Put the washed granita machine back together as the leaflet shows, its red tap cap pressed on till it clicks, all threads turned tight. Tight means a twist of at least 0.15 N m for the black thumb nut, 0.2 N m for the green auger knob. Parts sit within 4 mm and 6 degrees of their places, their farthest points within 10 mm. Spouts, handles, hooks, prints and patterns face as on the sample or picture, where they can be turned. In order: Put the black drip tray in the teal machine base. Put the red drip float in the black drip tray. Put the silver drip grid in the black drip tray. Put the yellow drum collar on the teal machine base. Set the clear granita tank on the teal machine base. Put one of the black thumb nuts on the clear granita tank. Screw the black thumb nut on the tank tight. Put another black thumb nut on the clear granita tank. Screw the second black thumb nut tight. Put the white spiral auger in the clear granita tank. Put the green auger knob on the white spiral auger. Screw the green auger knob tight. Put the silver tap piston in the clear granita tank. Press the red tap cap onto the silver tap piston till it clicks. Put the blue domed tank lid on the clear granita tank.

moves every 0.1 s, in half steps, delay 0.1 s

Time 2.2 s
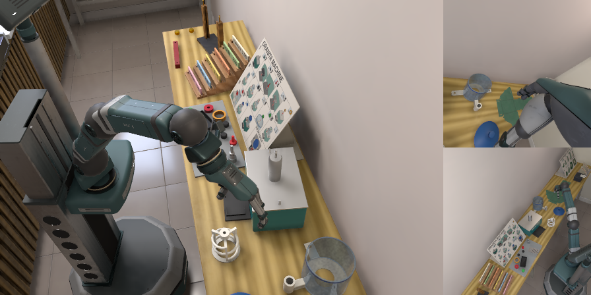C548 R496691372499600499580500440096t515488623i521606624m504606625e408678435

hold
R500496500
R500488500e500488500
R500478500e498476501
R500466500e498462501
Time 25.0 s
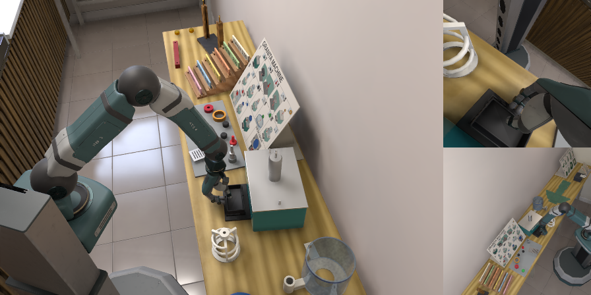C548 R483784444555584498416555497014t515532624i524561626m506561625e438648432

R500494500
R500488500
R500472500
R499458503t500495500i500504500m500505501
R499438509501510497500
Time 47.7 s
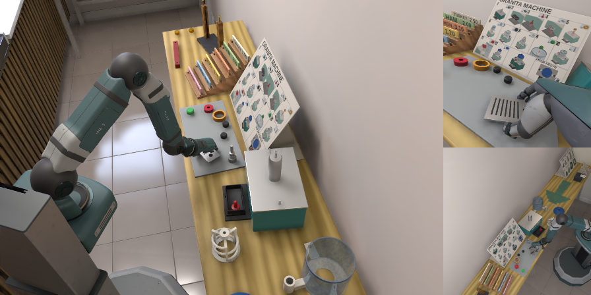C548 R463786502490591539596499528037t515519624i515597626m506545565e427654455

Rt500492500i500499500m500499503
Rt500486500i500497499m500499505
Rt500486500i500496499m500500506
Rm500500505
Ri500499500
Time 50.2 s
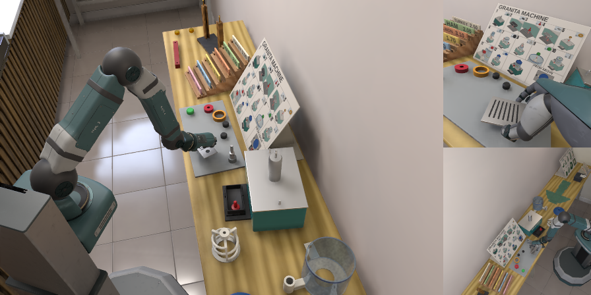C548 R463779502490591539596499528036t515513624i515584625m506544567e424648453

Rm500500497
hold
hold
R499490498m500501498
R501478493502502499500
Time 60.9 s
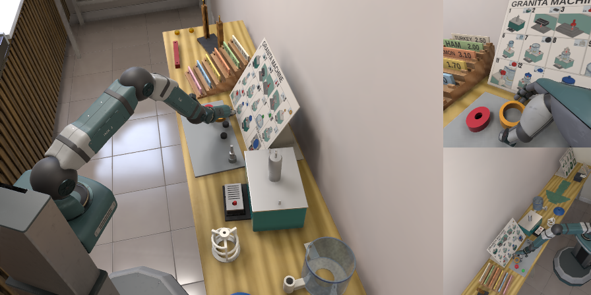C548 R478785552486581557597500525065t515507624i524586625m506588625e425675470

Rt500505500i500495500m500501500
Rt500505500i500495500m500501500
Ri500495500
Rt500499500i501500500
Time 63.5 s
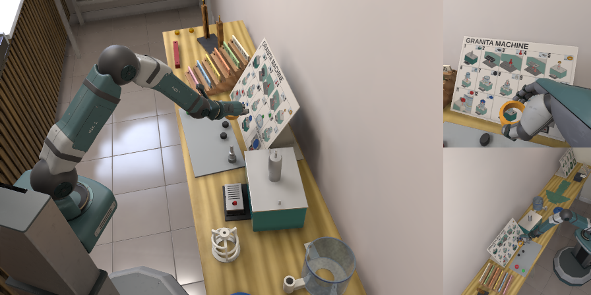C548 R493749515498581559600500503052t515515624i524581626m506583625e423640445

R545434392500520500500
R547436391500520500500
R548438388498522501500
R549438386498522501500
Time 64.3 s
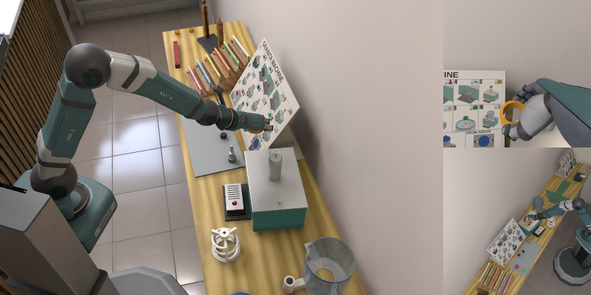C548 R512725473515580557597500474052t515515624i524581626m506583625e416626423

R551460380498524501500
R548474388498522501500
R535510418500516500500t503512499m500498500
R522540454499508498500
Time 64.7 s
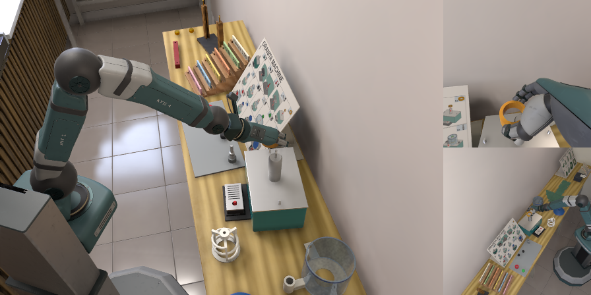C548 R522719450524581554591500459052t515515624i524581626m506583625e414623415

R509544481
R503530492500502500500
hold
R499504498
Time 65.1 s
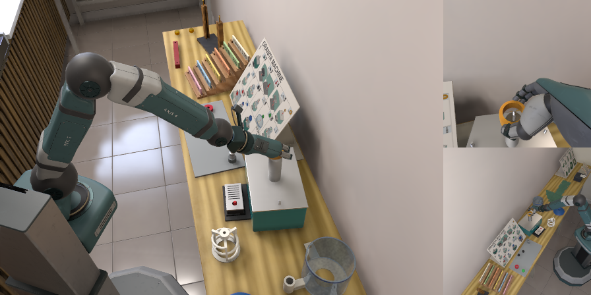C548 R523726446526581553590500456052t516515624i524581626m506582625e419626414

hold
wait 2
R501506497
R503514497501502497500
R503524497504504498500
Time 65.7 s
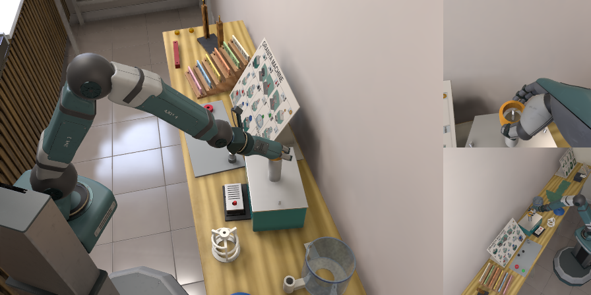C548 R524727446526581553590500456052t516515624i524581626m506582625e420626414

R501528497504504498500
R501526497
R499520498
R499514498t500512498i498490499
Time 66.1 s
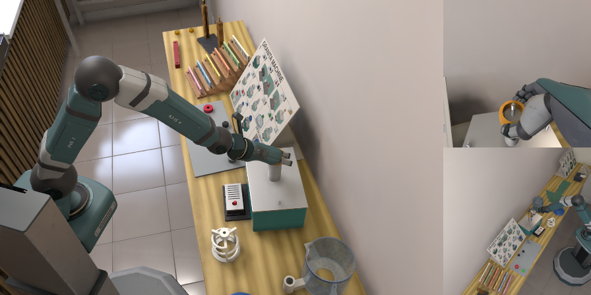C548 R524732445528579554589500455052t517515624i524581626m506582625e423628415

R500510500
hold
hold
hold
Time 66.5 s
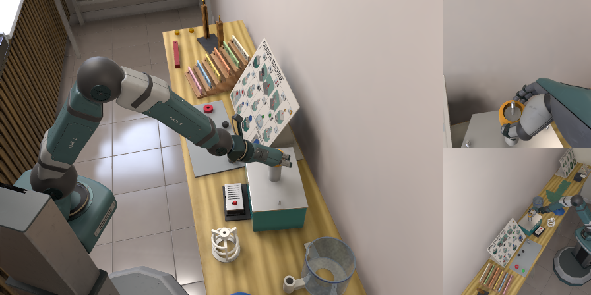C548 R524733445528579554589500455052t517515624i524581626m506582625e424629415

R498516501t500522496i499485498m500494499
R497528499t501535491i498479496m500487498
R499546498t501537489i498477495m500486497
R500556500t502539488i497475495m500484497
R500562500
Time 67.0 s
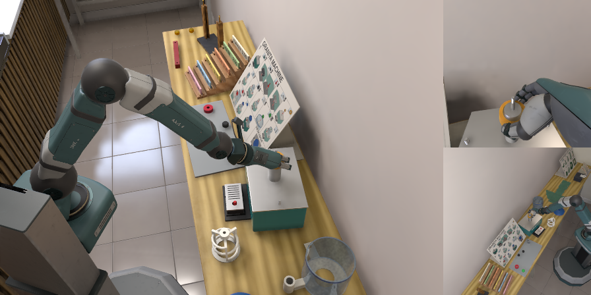C548 R524739445528579554589500455050t517516624i524580625m507581625e428633416

R500562500
R500560500t502539488
R500558500
R499550498
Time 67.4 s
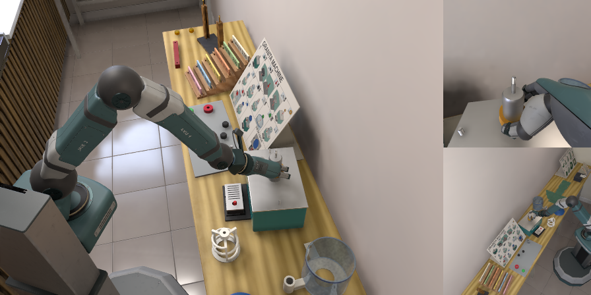C548 R524749445528579554589500455050t516516624i524580625m507581625e433637417

R499538498
R500524500
R500520500
hold
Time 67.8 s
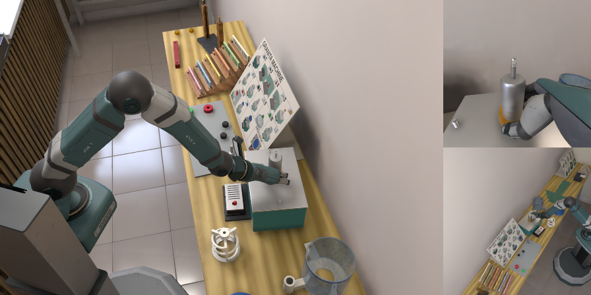C548 R524755445529579554589499455050t516516624i524580625m508580624e437641418

Ri498478495m498484496
hold
hold
R498508501
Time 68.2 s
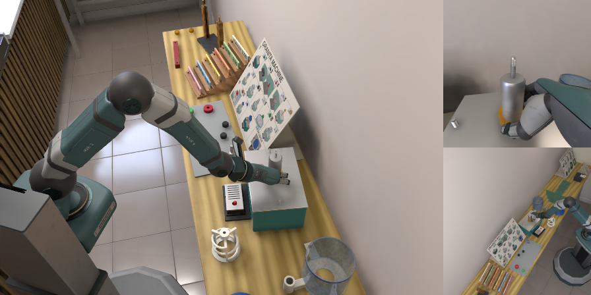C548 R524755445529579554589498455050t517515625i524579625m508580624e438642418

R498500501t501531492i498483497m498488498
R500500500t500511499i499494500m500496500
Rt500499500i500501500m501501500
Rt501497500i500503500m501503500
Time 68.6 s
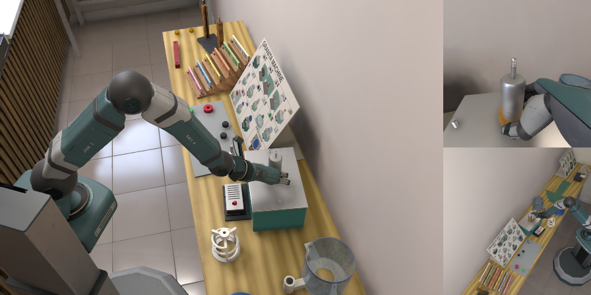C548 R524755445528579554589499455050t516515625i524580625m507580624e437641418

Rt500496500i500505500m500505500
Rt499488499i499511500m499512501
Rt499490499i499508500m498514501
R500500500t499495500i499503500m498514501
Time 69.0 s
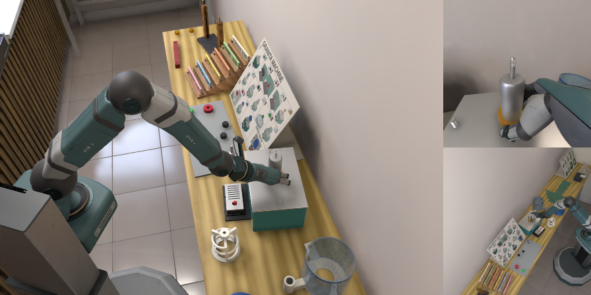C548 R524755445528579554589500455061t517509625i524585626m508584624e437641417

Ri500499500m497510500
Rt499502500
Rm497503500
hold
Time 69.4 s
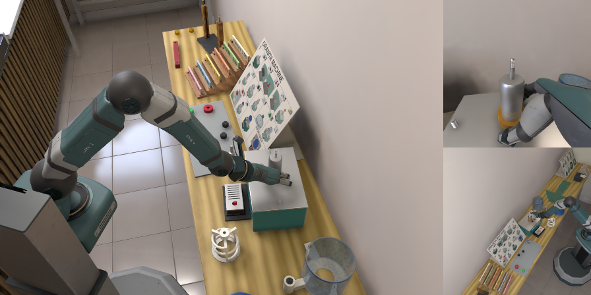C548 R524755445528579554589499455074t515505624i524589626m506597625e437641417

Rt500501500m498500501
R501502502m498499501
R501498502m498498501
R499490503m499497501
R499474503m499497501
R501458502m501495500
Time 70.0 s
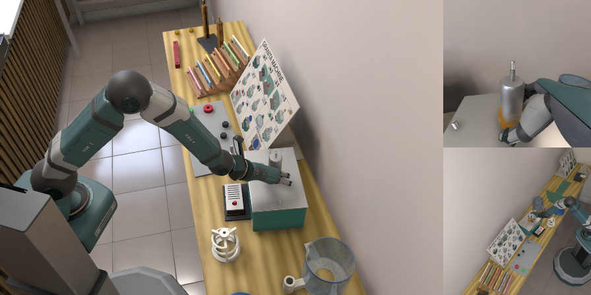C548 R524753445528579554589500455072t515505624i524589626m505595626e436640417

R500436500m501494500
R500418500t500506500i500495500m502496499
R498400501t500512500i500489500m501488500
R496394495503502501500t500512500i500489500m501488500
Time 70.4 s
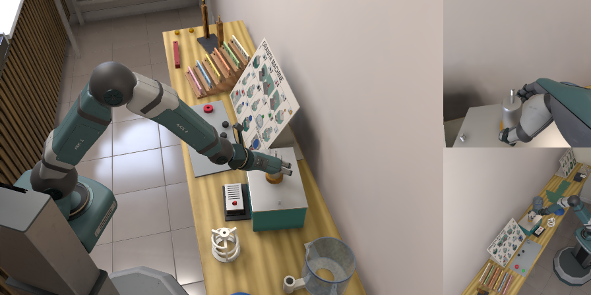C548 R524739445528579554589500454066t515508624i524586626m506590625e429633416

R487414469511516511500t500511500i500489500m500488500
R476444438523534523500t500510500i500488500m500487500
R472474419530546529500t500509500i500494500m500488500
R472494414532552530500t500503500i500494500m500494500
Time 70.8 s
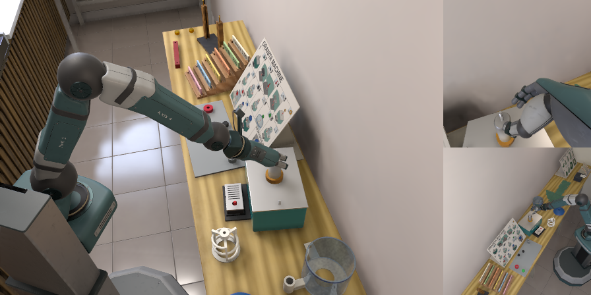C548 R521723437529576558580514442037t515521624i524572626m506574626e416624412

R478506412532554530500t500502500i500497500m500496500
R484512411530556529500m500498499
R490516411530558529500t500510498i499494499m500493498
R495520411527560528500t500504499i500497499m500497499
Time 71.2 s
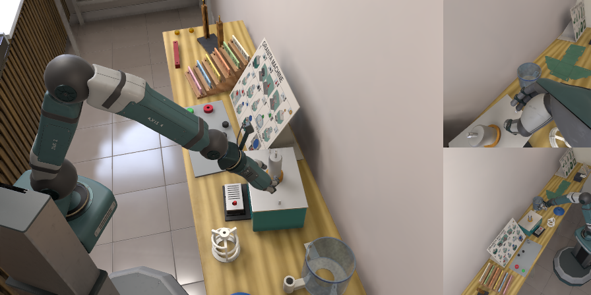C548 R517725417539569561541546422027t516526624i524567626m507567625e413622406

R503522414527560528500t500511498i499494499m500495499
R508524416524560527500t500497501i500503500m500503501
R515526418524560525500
R520526420521560524500
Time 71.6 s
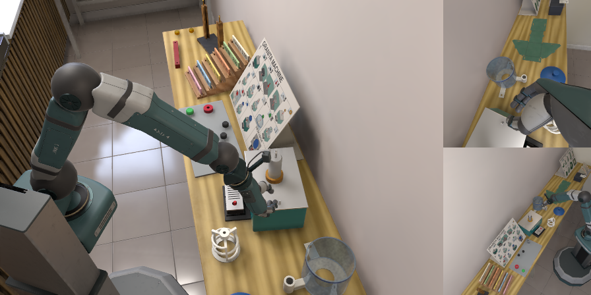C548 R518729403550566555502563422019t516531623i523564625m507565625e416624402

R527528425521560524500
R533530429518558523500
R537530434516556522500
R539530438513552521500
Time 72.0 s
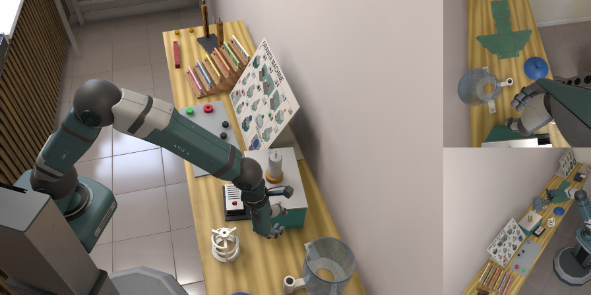C548 R524735387560569541461570440026t515527624i523568625m507567625e426630397

R541532443510548519500
R544532451510544518500
R543534458507540517500
R541534463505534513500
